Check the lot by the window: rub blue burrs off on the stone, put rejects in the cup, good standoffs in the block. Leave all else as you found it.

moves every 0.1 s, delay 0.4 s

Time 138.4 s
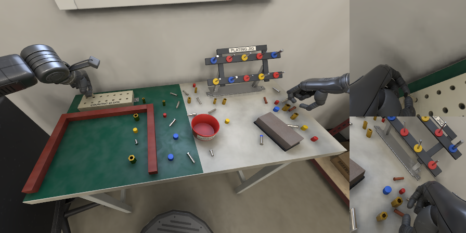C549 R617595346500600500450500587005t518532606i518561608m506544574r490540566l479539560e635559250 L414589360497600507537508407000t518465606i519446608m507455563r490458556l478458551e376536270

R499498499
R498498500 L499499500
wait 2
R500498499
hold
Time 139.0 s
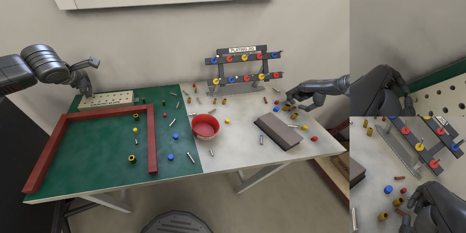C549 R616596346500600500451500587005t518532606i518561608m506544574r490540566l479539560e635560250 L414589360497600507537508407000t518465606i519446608m507455563r490458556l478458551e376536270

hold
R500504500 L499500499501500501500
R500509500500499500500 L499503499502500501500
R500514501e499501501 L499507499502500501500
R500514501t499502500i500498500 L500510499t501496498i501504498
R500511500t500505500i501495500 L500510499t500499499i500501499
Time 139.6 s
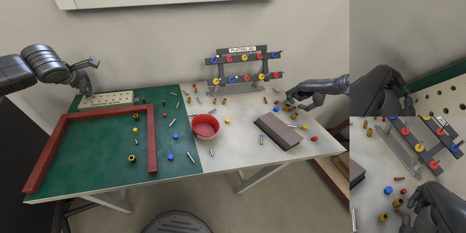C549 R616595346500600500451500587005t518532606i518561608m506544574r490540566l479539560e635559250 L414589360497600507537508407000t518465606i519446608m507455563r490458556l478458551e376536270

R500508499 L500509499t500501500i500499500
Ri500495500 Lt500501500i500499500
Ri500496500 Lt500502500i500498500
Rt500497500i499500500 L500499499t500503500i500498500
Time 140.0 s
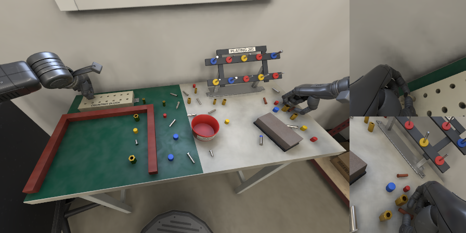C549 R616601347500600500450500586004t517533606i518560608m506544574r490540566l479539560e635560251 L413593360496599509537510408000t518465606i519446608m507455563r490458556l478458551e376537270

Rt500500499i500498499m500500499r500500499l500500499 Lt500505500i499494499m500501502r500501501l500501501
Rt501503498i501496498m500500497r500500497l500500497 L500497499i499494499m500501505r500503503
Ri501496498l501500497 L500494499t500501500m500500506r500501506l501502505
Rt500505498i501495498m500500497r500500497 L500489499t500498500m500500506r500501505l501501503
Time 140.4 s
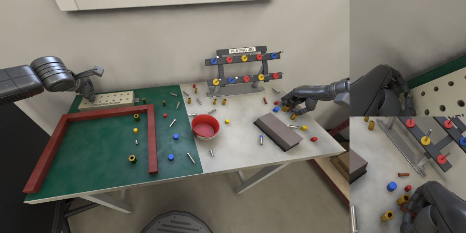C549 R616602347500600500450500587000t518537606i519556608m506544574r490540566l479539560e635561251 L413595360496599509537510408003t518467606i519444608m507455563r490458556l478458551e376538270

Rm500500497r500500497l501501497 L500485499m499500506l501501506
R501499498m500500497r500500497 L500482499m499501505r500500502
R501497498m500500497r500500497l500500498 L500483499m500500502r500500502l500501504
R503492499m500500497r500500497l500500498 L500486499m500500501r500500502
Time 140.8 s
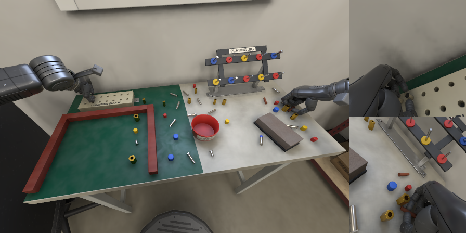C549 R616603347500600500450500587000t518536605i519555606m506544571r490540564l479539557e635561251 L413594360496599509537510408009t518471606i518438607m507456568r490460561l478460554e376538270

R505488500i501495498m500500497l500500498 L500489499m500500501r500500502
R505484500 Lr500500502
R501483498t501505498m500500497r499501498l500501498
R490481495500501500500
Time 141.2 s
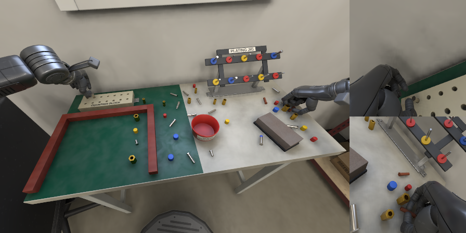C549 R616602347500600500450500586000t517537605i519555607m506544568r490540560l479540554e635561250 L413587360496599509537510408007t518469606i518437607m506456573r490460564l479461559e376537269

R476481491
R459480487500501500500m500501499r500502499l500501499
R446479485500502500500
R440479484
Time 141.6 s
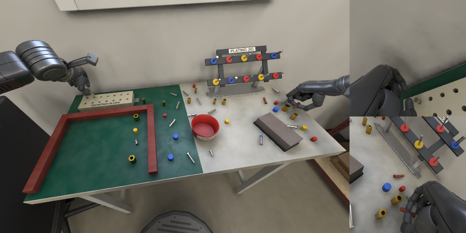C549 R618596347500600500450500587000t517537606i519554607m506544564r490540557l479541552e635560251 L413585360496599509537510408007t518469606i518437607m506457574r490460566l478461560e376536269

R440480484500502500500e498493507
R439483484e496493512 L500499500
R439486484500502501500e494494516
R439491483500502501500
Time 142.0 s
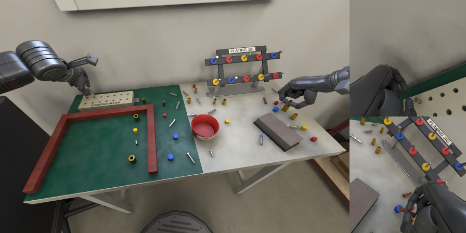C549 R600589342500600500452500588000t518537606i519554607m506545563r490542556l478542551e636558249 L413586360496599509537510408007t518469606i518437607m506457574r490460566l478461560e376536269

R440497483
R439504483500502501500
R438508483
R438510483500502501500
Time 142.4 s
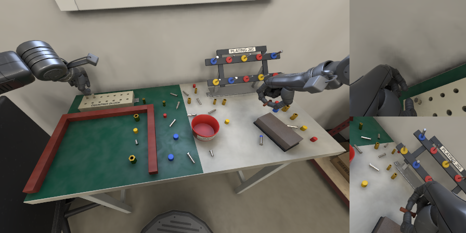C549 R576582335500600500454500589000t518537606i519554607m506545563r490542556l478542550e634555253 L413586360496599509537510408007t518469606i518437607m506457574r490460566l478461560e376536269

R439510483499502500500e472501540
R444510484499502500500e469500539
R451507486e469500534
R464505489500501501500
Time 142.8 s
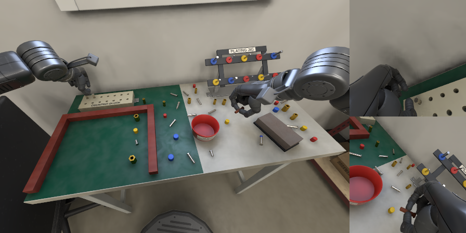C549 R554584329500600500456500590000t518537606i519554607m506545563r490542556l478542550e628556265 L413586360496599509537510408007t518469606i518437607m506457574r490460566l478461560e376536269

R477503493501501501500
R490502496
R497500498500500500500
hold
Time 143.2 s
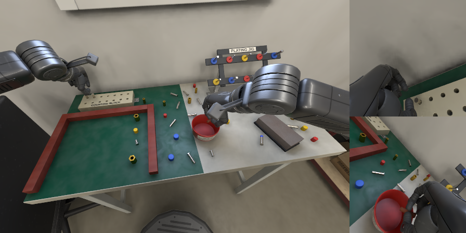C549 R529588322500600499458501591000t518537606i519554607m506545563r490542556l478542550e617557279 L414586360496599509537510408007t518469606i518437607m506457574r490460566l478461560e376536269

R501499499
hold
hold
hold
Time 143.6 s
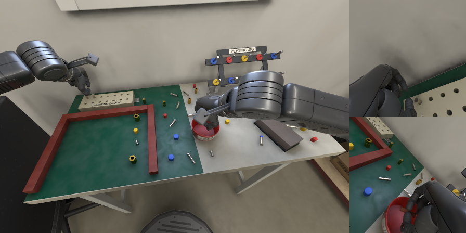C549 R525589321500600500459500591000t518537606i519554607m506545563r490542556l478542550e612557284 L414586360496599509537510408007t518469606i518437607m506457574r490460566l478461560e376536269

R502500499 L501498499
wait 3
R501501499
R501503499t501504499
R502505499t500501499i500498499
R501504499t500499500i500501500
R501502499t500499500
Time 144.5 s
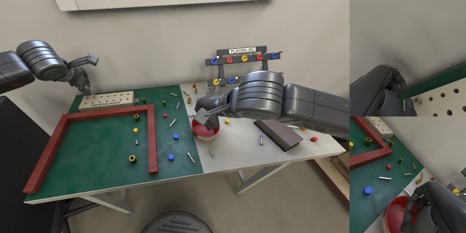C549 R525590321500600500459500591000t518537606i519554607m506545563r490542556l478542550e612557284 L414586360496599509537510408007t518469606i518437607m506457574r490460566l478461560e376536269

Rt500498500i500502500 L501498498
Rt500498500i500503500
R501498499t500495500i499506500m500500502r500499501l500499501
R501495499t500497500m500499506r500497503l501497503
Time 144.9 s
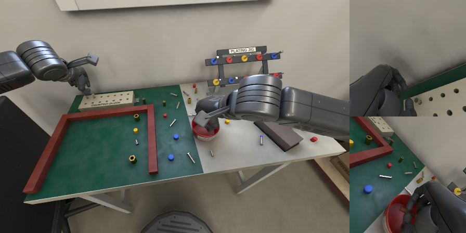C549 R525592321500600500459500591000t517536606i519555608m506545563r490542556l478542550e612559283 L414586360496599509537510408007t518469606i518437607m506457574r490460566l478461560e376536269

R500490500500501500500i499504500m500498507r500499506l500499504
R499485502500504500500m500499507r500499505l500499503
R497482504500510500500t500497500i499503500m500500505l500500505
R494486509500519500500t500496500i499503500m500501504r500500502
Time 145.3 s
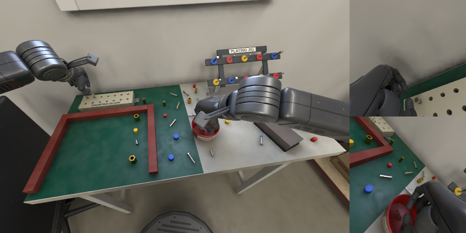C549 R525592321500600500459500591004t517533606i519559608m506545563r490542556l478541551e612559283 L414586360496599509537510408007t518469606i518437607m506457574r490460566l478461560e376536269

R490493515500528500500m500500502r500500502l501500504
R487502519500535500500r500500502e459492527
R485507521500540499500i500501500m500500501r500500502e454486527
R484509522501542499500r500500502e451472523
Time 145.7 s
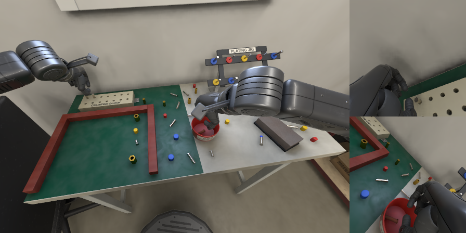C549 R524587322500600500465500594007t517531606i518563608m506543572r490540562l478539556e610556285 L414586360496599509537510408007t518469606i518437607m506457574r490460566l478461560e376536269

R484508522501542500500e448462518
R485509521501542500500e446460513
R485510521500542500500e442465509
R485509523501542500500e440473505
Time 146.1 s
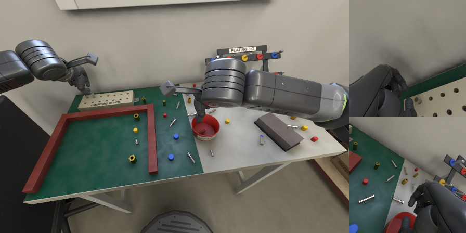C549 R519587329500600499510501599012t517528606i517566608m506543574r490540565l479539559e595551295 L414585360496600509537510408007t518469606i518437607m506457574r490460566l478461560e376536269

R484508523501541500500e442503506
R485508521501539500500
R487509517500535500500
R491505513501527500500
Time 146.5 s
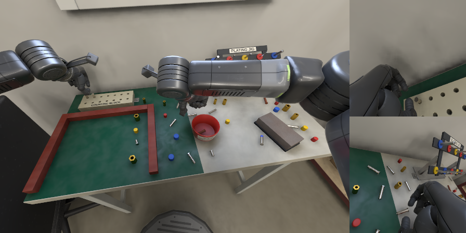C549 R513591338500600499565500576012t518528606i517566608m506543574r490540566l479539559e573536300 L414585360496599509537510408007t518469606i518437607m506457574r490460566l478461560e377536269

R494503508501518500500
R498501504501509501500
hold
R502499499500500500500
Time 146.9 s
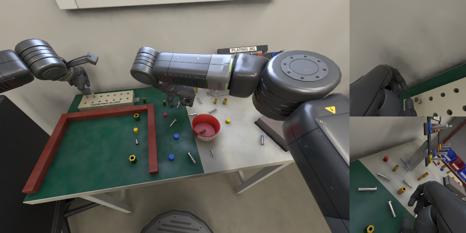C549 R507594346500600500593500537012t518528606i517566608m506543574r490540566l479539560e551540302 L414585360496599509537510408007t518469606i518437607m506457574r490460566l478461560e377536269

hold
hold
R500503500
R500508500
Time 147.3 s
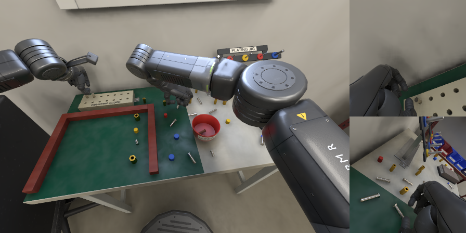C549 R504596349500600500599500515012t518528606i517566608m506543574r490540566l479539560e544543301 L414585359496599509537510408007t518469606i518437607m506457574r490460566l478461560e377536269

R500513500500501500500
R500515499t500502501i500497500
R500512499t500504501i501495500
R501507499t500504500i501495500
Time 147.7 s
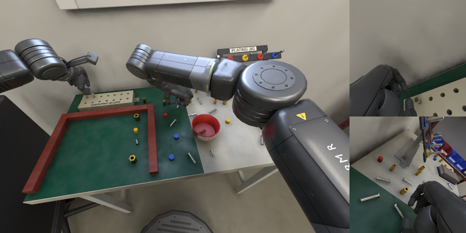C549 R504596349500600500599500515012t518528606i517566608m506543574r490540566l479539560e544543301 L414585360496599509537510408007t518469606i518437607m506457574r490460566l478461560e377536269

Rt500503500i501495500
R501502499500500501500i500495500
Rt500502500 L501499500
Rt500503500i500496501
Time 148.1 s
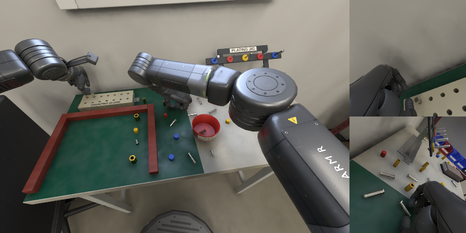C549 R504602350501600500599499514009t518530607i518564608m506543574r490540566l479539560e543546301 L414585360496599509537510408007t518469606i518437607m506457574r490460566l478461560e377536269

Rt500503500i500496501
Rt500503500i500496501
R499502498t500501500i500495500
Rt500500499i500499499
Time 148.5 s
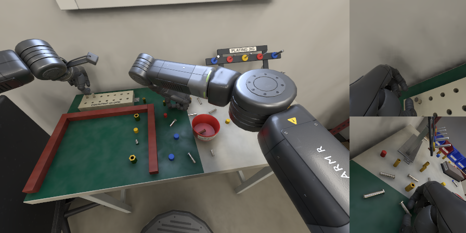C549 R504602350500600500599500514003t517533606i518559607m506543574r490540566l479539560e543547301 L414585360496599509537510408007t518469606i518437607m506457574r490460566l478461560e377536269

Rt501503498i501497498m500500497r500501498l500500498
Rt501505497i501497498r500500497
R500499498t501504498m500500497r500500497l501500497
R500497498t500504498i500496499m500500497r500500497 L502498499t499503500i499497500
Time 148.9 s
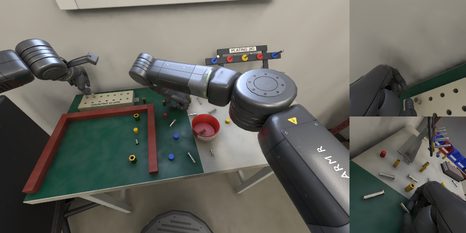C549 R504602350500600501599500514000t517535607i519556608m506543574r490540566l479539560e543547301 L414585360496599509537510408007t518469606i518437607m506457574r490460566l478461560e377536269

R500493499501498500500m500500497r500500497l501501498 L509496498501501498500
R501488498503496500500t501504499m500500497r500500497l500500498 L519493496502503495500
R501484498507490502500i501496498m500500497r500500497l500500498 L535488493503507490500t500501500e502496501
R502482498510484503500m500500497l500500498 L549484491504509486500e502494501
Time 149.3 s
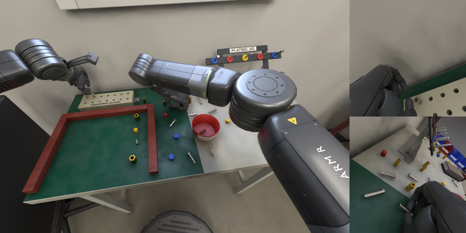C549 R504602350500600500599500514000t518537605i519555606m506543571r490540563l479539557e543547301 L414585360496599509537510408007t518469606i518437607m506457574r490460566l478461560e377536269

R502481498514477505500t501504498i501495498m500500497r500501497l500501498 L560480490504511483500
R502481497517472507500m500500497l500501498e545481499 L565480489504513482500
R501480497519469510500e552483496 L568479490503513480500
R501481497518468512500t501505498m500501498r499501499l500501499e557487492 L567479489502513480500
